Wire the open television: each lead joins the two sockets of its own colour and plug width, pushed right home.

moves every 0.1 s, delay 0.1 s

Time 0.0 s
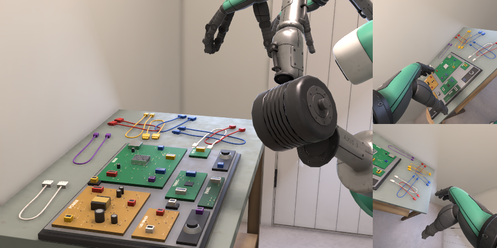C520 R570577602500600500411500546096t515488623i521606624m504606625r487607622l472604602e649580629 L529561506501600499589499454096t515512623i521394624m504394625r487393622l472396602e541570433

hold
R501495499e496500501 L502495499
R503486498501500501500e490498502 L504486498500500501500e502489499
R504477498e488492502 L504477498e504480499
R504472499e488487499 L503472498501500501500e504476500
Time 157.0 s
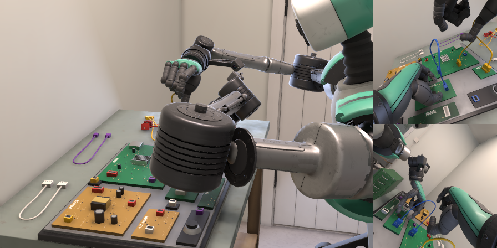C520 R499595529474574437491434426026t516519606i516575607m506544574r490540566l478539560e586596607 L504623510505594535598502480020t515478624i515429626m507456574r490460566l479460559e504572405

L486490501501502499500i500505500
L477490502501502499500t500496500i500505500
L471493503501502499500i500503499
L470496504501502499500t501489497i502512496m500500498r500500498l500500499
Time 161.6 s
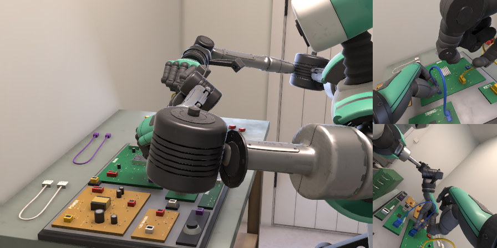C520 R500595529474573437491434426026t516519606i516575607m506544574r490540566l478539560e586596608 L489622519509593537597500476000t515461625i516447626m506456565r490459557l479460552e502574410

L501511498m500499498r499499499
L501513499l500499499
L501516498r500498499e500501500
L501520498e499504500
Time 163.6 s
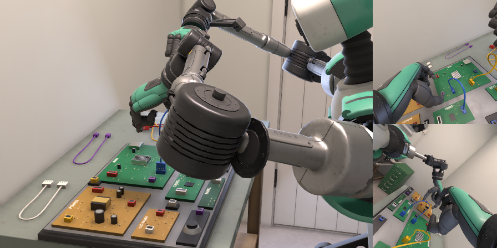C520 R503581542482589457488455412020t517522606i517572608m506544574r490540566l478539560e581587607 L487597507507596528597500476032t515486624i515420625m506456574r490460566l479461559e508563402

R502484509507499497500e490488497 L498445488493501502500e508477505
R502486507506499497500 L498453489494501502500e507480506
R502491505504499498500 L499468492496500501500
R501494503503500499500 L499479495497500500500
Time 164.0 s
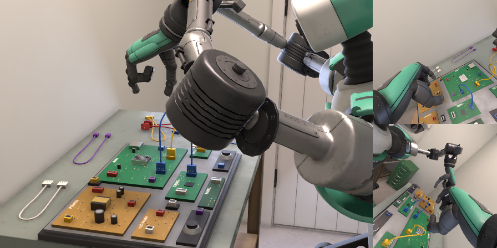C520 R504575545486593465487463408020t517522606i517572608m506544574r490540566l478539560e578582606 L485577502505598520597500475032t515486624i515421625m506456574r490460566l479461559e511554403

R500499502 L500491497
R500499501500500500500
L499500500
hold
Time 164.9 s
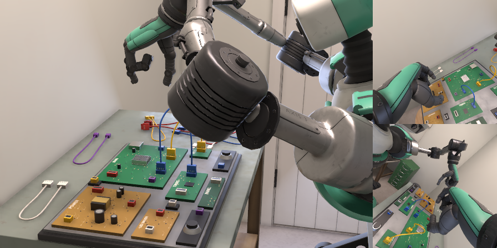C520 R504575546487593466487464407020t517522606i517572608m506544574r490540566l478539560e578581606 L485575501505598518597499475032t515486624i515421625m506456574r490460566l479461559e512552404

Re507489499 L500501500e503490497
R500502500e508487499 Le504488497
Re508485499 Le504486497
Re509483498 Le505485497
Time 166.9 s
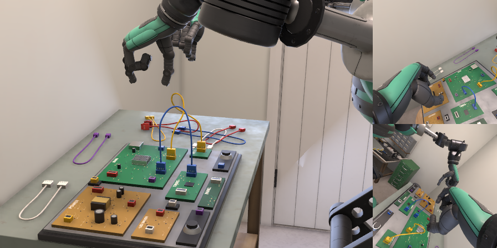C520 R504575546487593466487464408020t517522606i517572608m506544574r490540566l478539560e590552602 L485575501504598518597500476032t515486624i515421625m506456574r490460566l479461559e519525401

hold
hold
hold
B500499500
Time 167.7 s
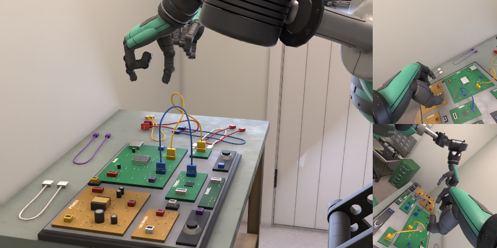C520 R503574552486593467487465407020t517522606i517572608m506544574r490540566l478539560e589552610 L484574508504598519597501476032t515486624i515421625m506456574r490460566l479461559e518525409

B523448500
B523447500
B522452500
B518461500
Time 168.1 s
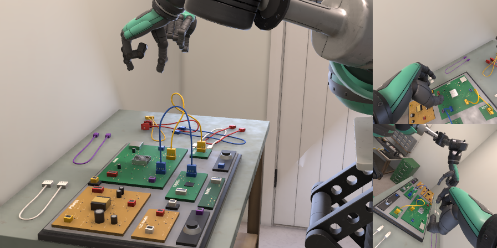C520 R499575579486593466487464408020t517522606i517572608m506544574r490540566l478539560e585552634 L480575534504598518597500476032t515486624i515421625m506456574r490460566l479461559e514525433

B513472500
B506486500
hold
hold
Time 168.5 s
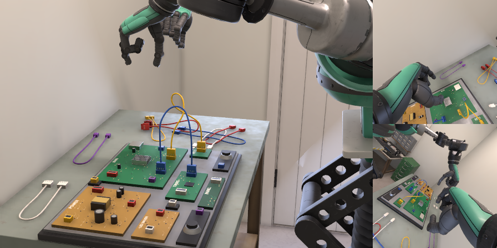C520 R497575587487593466487464408020t517522606i517572608m506544574r490540566l478539560e584552642 L479575543505598518597500476032t515486624i515421625m506456574r490460566l479461559e513525441

hold
hold
hold
hold
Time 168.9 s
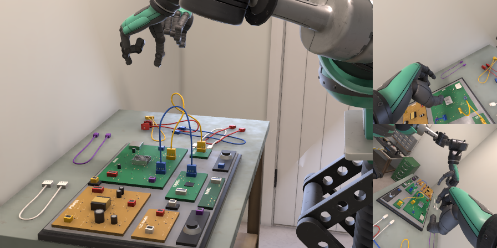C520 R498575586487593466487464407020t517522606i517572608m506544574r490540566l478539560e584552642 L479575541504598518597500476032t515486624i515421625m506456574r490460566l479461559e513525441

hold
hold
R500499499
R500500500t500501500i500499500
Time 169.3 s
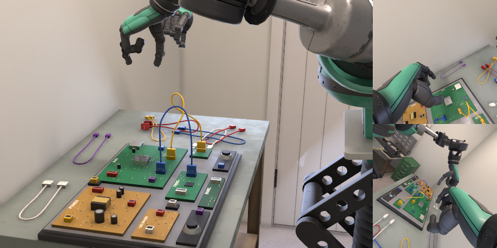C520 R498575586486593466487465407020t517522606i517572608m506544574r490540566l478539560e584552642 L479575541504598518597500476032t515486624i515421625m506456574r490460566l479461559e513525441

R501504502501501500500t501506500i501493500 L498502497
R502510504502501499500t501511500i501489500 L496506491501500500500
R503521508504502498500t500502500i500498499l501500499 L492513481502500499500
R503531512507504497500t500496500i499500500l501500500 L488519472503499499500
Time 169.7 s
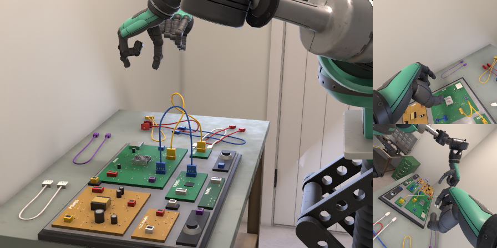C520 R498580588487594469485468407009t517530606i518564608m506544574r490540566l478539560e585553642 L477577538505598520597500476032t515486624i515421625m506456574r490460566l479461559e514528437

R505541516509506496500t500499500i500497500 L484525463504499499500
R506549519511506495500t500501500i500496500 L481530456505499499500e519520460
R506553521511506494500t500503500i500495500 L479532453505499499500
R506554522511507494500t500504500i500497500 L479532452505499499500
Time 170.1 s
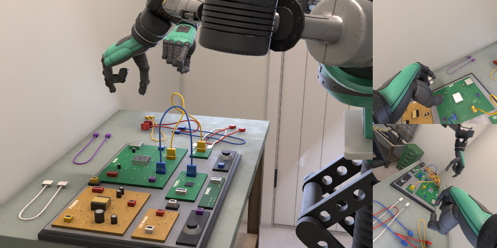C520 R500600596492598484475483405010t517528606i518563608m506544574r490540566l479539560e588556643 L469589520506596526597500477032t515486624i515421625m506456574r490460566l479461559e521536421

R505550520511507494500t500504500e503504500 L480533452505499499500
R504542517509505495500i500499500e500502500 L480532453505499499500
R503530512507504497500t500499499i500498499 L481529457504499499500
R503521508505503498500t501502499i501496498m500500499r500500499l500500499 L483526462504499499500
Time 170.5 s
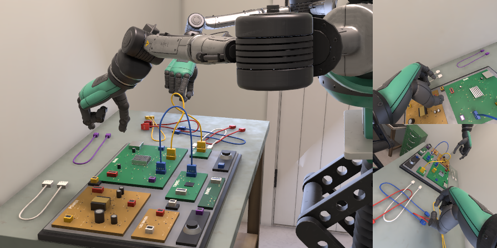C520 R502619604499600498466498406005t517532606i518561608m506544574r490540566l479539560e589558643 L461603501507594533598500479032t515486624i515421625m506456574r490460566l479461559e531544410

R501510505t500502500i500499500m500500501r500501500l500499500 L488518472
R501504502t500502500i500499500m500500499r500500499l500500499 L492513481502500500500
Rt500499501i500502501m500500501r500500501l500500501 L496507490
Rt500500501
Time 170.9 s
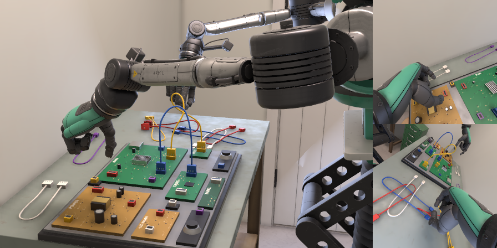C520 R503621605500600500465500406003t518533606i518559608m506544574r490540566l479539559e589558643 L457609492508593537598500479032t515486624i515421625m506456574r490460566l479461559e534547407

hold
Rt500501500
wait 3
R500499500 L500499501
hold
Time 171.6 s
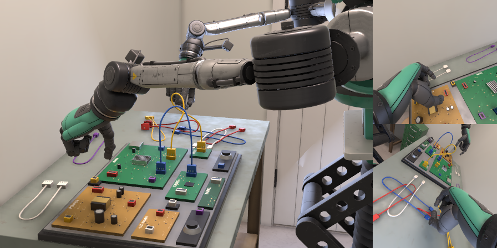C520 R503621605500600500465500406003t518533607i519560608m506544574r490540566l479539560e589558643 L457609492508593536598500479032t515486624i515421625m506456574r490460566l479461559e534547408

hold
R500504502500502499500
R500508504500504499500
R500513505500505500500
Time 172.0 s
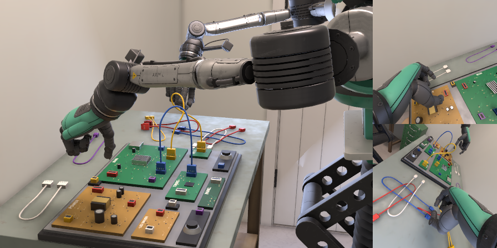C520 R503623606501600500462500407003t518533607i519560608m506544574r490540566l479539560e589559643 L457609492507593536598500479032t515486624i515421625m506456574r490460566l479461559e534547408

R500515505500505500500
R501514503500503500500
R500511500
R500508499
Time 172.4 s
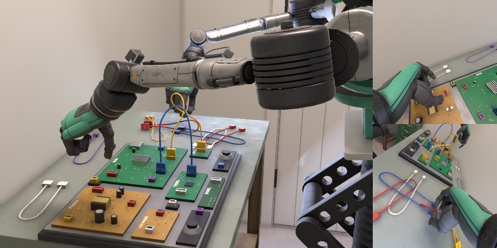C520 R503629608500600500458500409003t518533607i519560608m506544574r490540566l479539560e589561643 L457609492507593536598500479032t515486624i515421625m506456574r490460566l479461559e534547408

R500505500
R500502501500501500500
hold
hold
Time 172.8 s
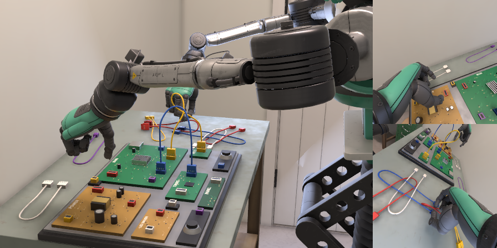C520 R503630608500600500457500410003t518533607i519560608m506544574r490540566l479539560e589561642 L457609492507593536598500479032t515486624i515421625m506456574r490460566l479461559e534547408

hold
R500503498
R500505497
R500504498
hold
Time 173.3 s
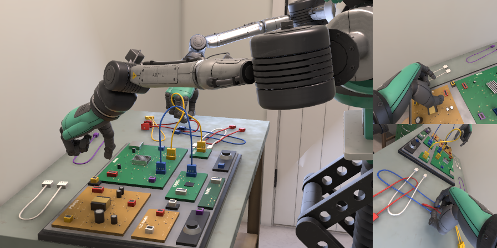C520 R502632607500600500457500410003t518533607i519560608m506544574r490540566l479539560e589562642 L457609492507593536598500479032t515486624i515421625m506456574r490460566l479461559e534547408

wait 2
Rt500505500i500495500
hold
Rt500504500i500495500
Ri501495500
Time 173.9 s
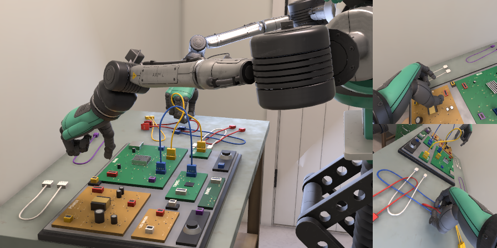C520 R502632607500600500457500410000t518537607i519556608m506544574r490540566l479539560e589562642 L457609492507593536598500479032t515486624i515421625m506456574r490460566l479461559e534547408

Rt500501500i501495500
Rt500501500i501495499
Rt500504500i501495499
Rt500505499i501495498
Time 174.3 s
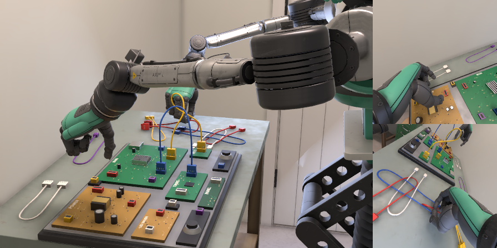C520 R502632607500600500457500410000t518539608i520552609m506544574r490540566l479539560e589562642 L457609492507593536598500479032t515486624i515421625m506456574r490460566l479461559e534547408

hold
Rt500503497i500496497r500500499l500500499
Rt500505496i500494495m500500497r500500497l500500498
Rt500508495i501491494l501500497
Rm500500497r500500497
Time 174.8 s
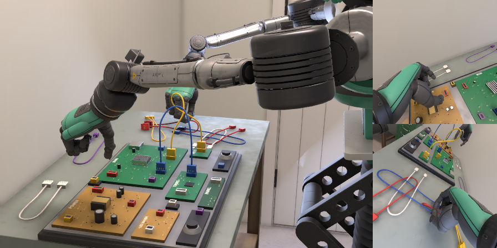C520 R502632607500600500457500410000t518539607i519552608m506544572r490540564l479539558e589562642 L457609492507593536598500479032t515486624i515421625m506456574r490460566l479461559e534547408

Rm500500497r500500497l501501497
Rm500500497r500500497
Rm500500497r500500497l500500498
Rm500500497r500500497l500500498
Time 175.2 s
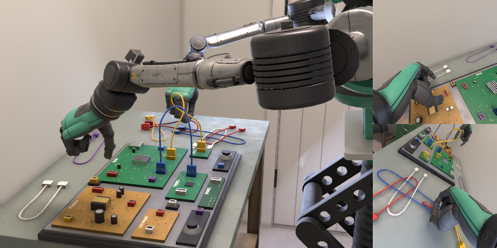C520 R502632607500600500457500410000t518539607i520551608m506544569r490540561l479540555e589562642 L457609492507593536598500479032t515486624i515421625m506456574r490460566l479461559e534547408

R500499500m500500497l500500498
R500496500m500500497r500501497l500501498
R499491500m500500497l500501498
R497483501499502500500m500500497
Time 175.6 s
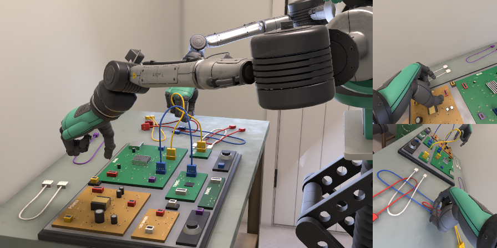C520 R502630607500600500457500410000t518539607i520551608m506544565r490541558l479541553e589561642 L457609492507593536598500479032t515486624i515421625m506456574r490460566l479461559e534547408

R494473502498506501500m500501498r499501499l500501498
R490465503496511502500r499501499
R486460504494516502500m500501499e506487503
R481461507493520502500r500501499
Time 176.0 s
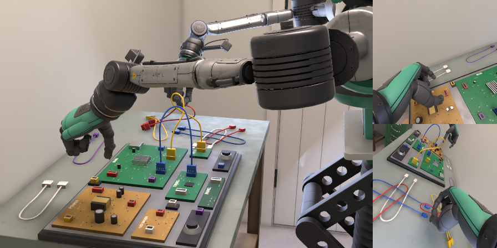C520 R498616608498600494444494417000t518539607i520551608m506545563r490542557l478541551e592557644 L457609492508593536598500479032t515486624i515421625m506456574r490460566l479461559e534547408

R477466508492522503500r500502499
R475472508492523503500
R475476508491524503500
R479478507491524503500
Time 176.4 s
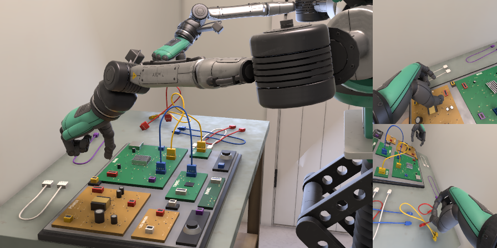C520 R487604611491598484420483442000t518539607i520551608m506545563r490543556l478542551e592555644 L457609492508593536598500479032t515486624i515421625m506456574r490460566l479461559e534546408

R485478506492523504500
R491475503492523504500
R497472501492524503500
R500471500492522503500
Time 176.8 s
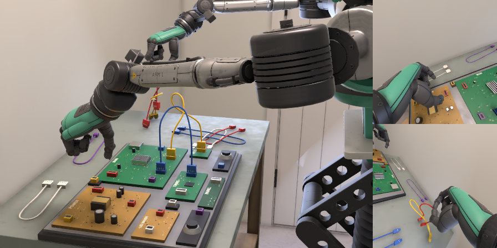C520 R482593612480595478407474475000t518539607i520551608m506545563r490543556l478542551e597552645 L457609492508593536598500479032t515486624i515421625m506456574r490460566l479461559e534546408

R501474500493520503500
R501480500494516502500
R500487500496511501500
R500492500497506501500
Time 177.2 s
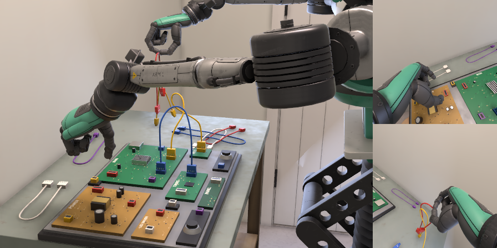C520 R482584612471593476405470500000t518539607i520551608m506545563r490543556l478542551e602550646 L457609492507593536598500479032t515486624i515421625m506456574r490460566l479461559e534546408

hold
hold
hold
hold
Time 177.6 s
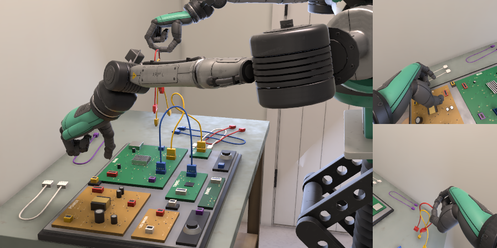C520 R482584612470592475405470503000t518539607i520551608m506545563r490543556l478542551e602550646 L457609492507593536598500479032t515486624i515421625m506456574r490460566l479461559e534546408

hold
hold
R500501500
hold
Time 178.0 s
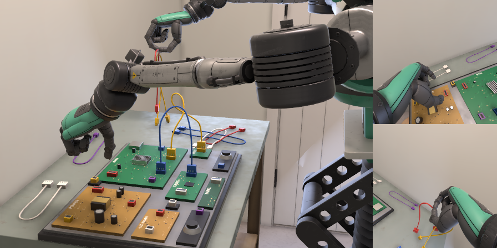C520 R482584612470592475405470503000t518539607i520551608m506545563r490543556l478542551e602550646 L457609492507593536598500479032t515486624i515421625m506456574r490460566l479461559e534546408

hold
hold
hold
hold
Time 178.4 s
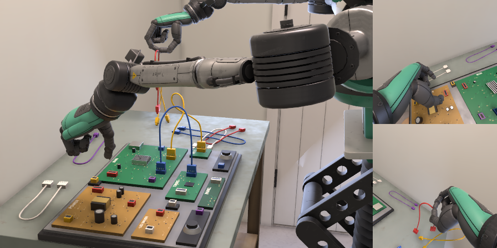C520 R482584612470592475405470503000t518539607i520551608m506545563r490543556l478542551e602550646 L457609492507593536598500479032t515486624i515421625m506456574r490460566l479461559e534546408

hold
hold
hold
hold
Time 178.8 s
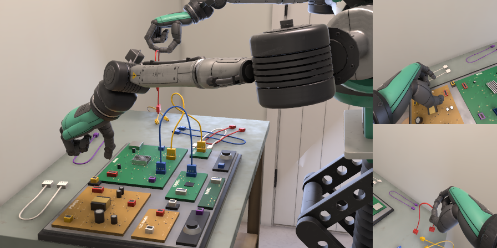C520 R482584612470592475405470503000t518539607i520551608m506545563r490543556l478542551e602550646 L457609492507593536598500479032t515486624i515421625m506456574r490460566l479461559e534546408

hold
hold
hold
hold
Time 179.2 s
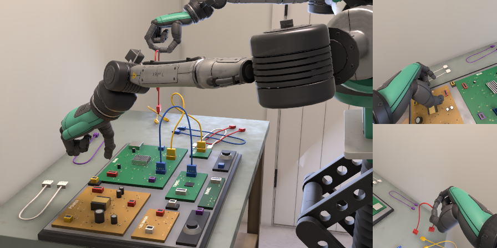C520 R482584612470592475405470503000t518539607i520551608m506545563r490543556l478542551e602550646 L457609492507593536598500479032t515486624i515421625m506456574r490460566l479461559e534546408

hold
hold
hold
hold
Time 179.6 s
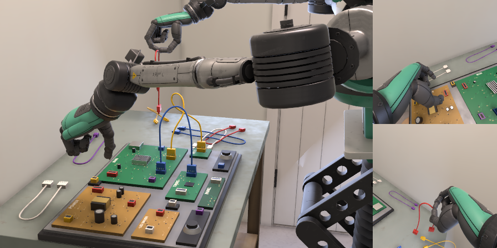C520 R482584612470592475405470503000t518539607i520551608m506545563r490543556l478542551e602550646 L457609492507593536598500479032t515486624i515421625m506456574r490460566l479461559e534546408

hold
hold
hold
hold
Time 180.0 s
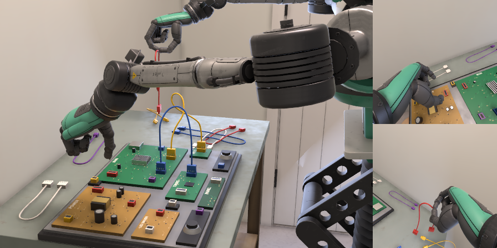C520 R482584612470592475405470503000t518539607i520551608m506545563r490543556l478542551e602550646 L457609492507593536598500479032t515486624i515421625m506456574r490460566l479461559e534546408

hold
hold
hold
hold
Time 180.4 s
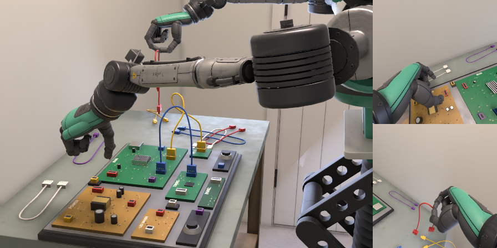C520 R482584612470592475405470503000t518539607i520551608m506545563r490543556l478542551e602550646 L457609492507593536598500479032t515486624i515421625m506456574r490460566l479461559e534546408

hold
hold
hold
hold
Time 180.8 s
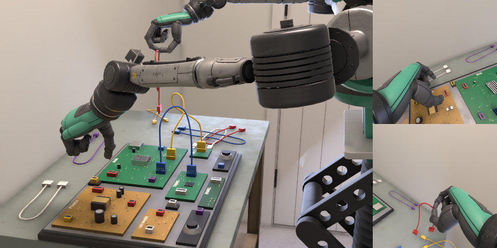C520 R482584612470592475405470503000t518539607i520551608m506545563r490543556l478542551e602550646 L457609492507593536598500479032t515486624i515421625m506456574r490460566l479461559e534546408

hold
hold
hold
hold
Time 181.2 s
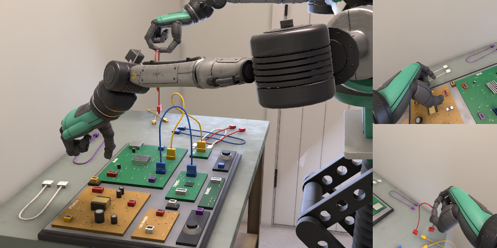C520 R482584612470592475405470503000t518539607i520551608m506545563r490543556l478542551e602550646 L457609492507593536598500479032t515486624i515421625m506456574r490460566l479461559e534546408

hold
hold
R500498496500499500500
R499498491500497501500 L501500501
R497497485500495502500e495496500
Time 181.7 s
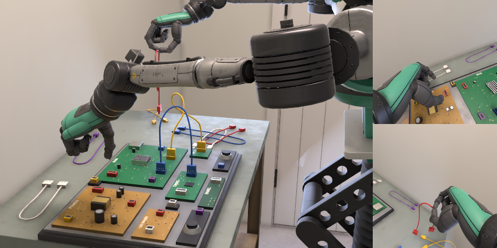C520 R482584611470592475405469502000t518539607i520551608m506545563r490543556l478542551e601550646 L457609492507593536598500479032t515486624i515421625m506456574r490460566l479461559e534546408

R495496479500493502500e490498499 L501500502
R493494471499490503500e488501499 L500500502
R492494465498488504500 L500500502
R490493459498486505500 L501501502500499500500
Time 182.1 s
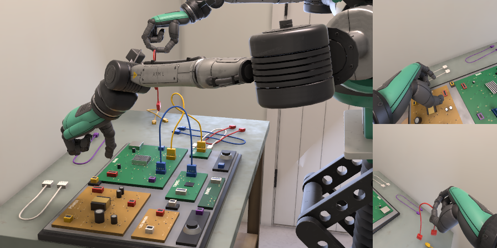C520 R480582601470591470407466490000t518539607i520551608m506545563r490543556l478542551e596550645 L457609493508593536598500479032t515486624i515421625m506456574r490460566l479461559e533547408

R489491453498484505500 L501500504
R488491448497482505500 L502502504e497497503
R487491445497481506500 L502502504
R487493445496482506500 L501500504
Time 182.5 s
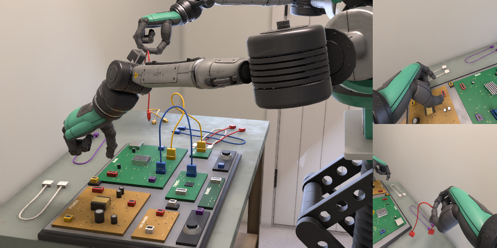C520 R475578580472587460414458469000t518539607i520551608m506545563r490543556l478542551e583552642 L458610495507593537598500480032t515486624i515421625m506456574r490460566l479461559e533546409

R487496445496482505500 L501502504
R486496445496481506500 L501501504
R486497444495481506500e460519474 L501501504
R486499444495482505500e460519469 L502501504500499500500
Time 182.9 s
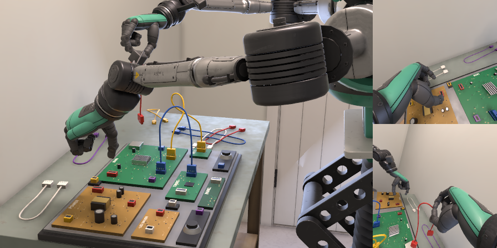C520 R470576555478583448430450450000t518539607i520551608m506545563r490543556l478542551e567559632 L458611496507593537598500480032t515486624i515421625m506456574r490460566l479461559e532546409

R486500445495482504500e461520463 L502501504
R487501446495482504500e463519458 L501500504
R488502449495483504500e466516455 L501501503
R489503455495485503500e472512456 L501501503
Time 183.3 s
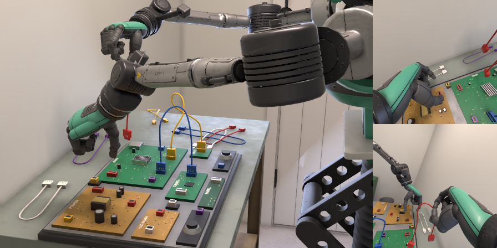C520 R464576531489577437449442437000t518539607i520551608m506545563r490543556l478542551e551567615 L459611498507593537598500481032t515486624i515421625m506456574r490460566l479461559e531547410

R490502462496488503500e476506459 L501500503
R492501469497490502500 L501500503
R494501475497492502500 L501500502
R496501482498495501500 L501500501
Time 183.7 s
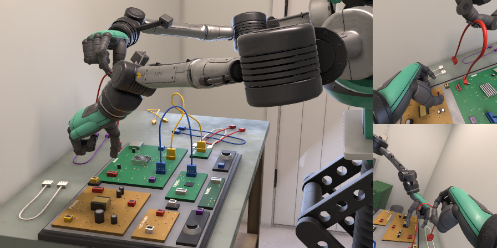C520 R461576516499573432463437432000t518539607i520551608m506545563r490543556l478542551e542569598 L459612499507593537598500481032t515486624i515421625m506456574r490460566l479461559e530547410

R498501489499497501500 L501500501
R499499495
hold
R500500501500500500500
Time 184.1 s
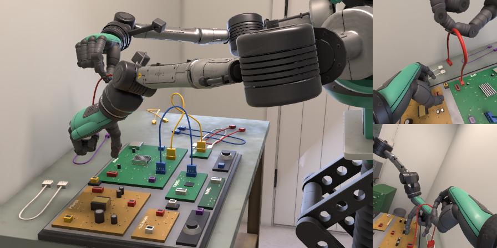C520 R460577511501572431466435432000t518539607i520551608m506545563r490543556l478542551e541569594 L459612499507593537598500481032t515486624i515421625m506456574r490460566l479461559e530547411

hold
hold
hold
hold
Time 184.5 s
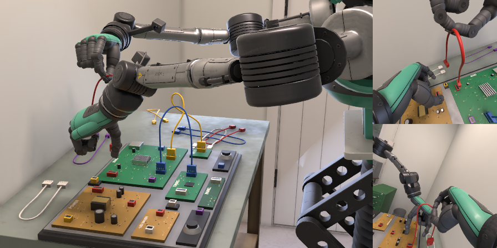C520 R460577511501572431466435432000t518539607i520551608m506545563r490543556l478542551e541569594 L459612499507593537598500481032t515486624i515421625m506456574r490460566l479461559e530547411

hold
hold
hold
hold
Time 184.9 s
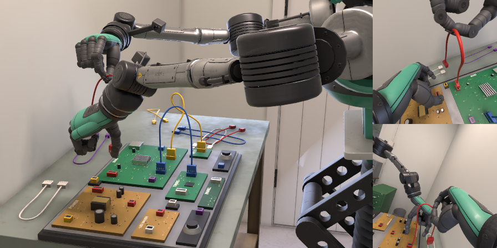C520 R460577511501572431466435432000t518539607i520551608m506545563r490543556l478542551e541569594 L459612499507593537598500481032t515486624i515421625m506456574r490460566l479461559e530547411

hold
hold
hold
hold
